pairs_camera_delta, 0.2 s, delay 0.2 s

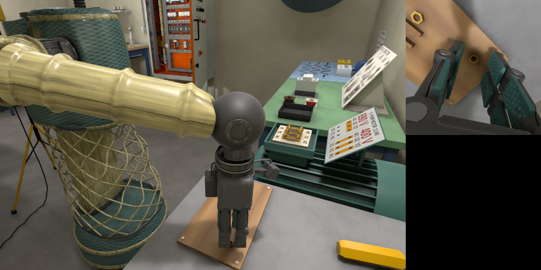R 56 185 454, 2 90 44, -2 44 -90, 34. Base. Camera 420, -3 -90 -44

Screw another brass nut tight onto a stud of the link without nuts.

position x=-1 y=+5 z=+1 grip=-16
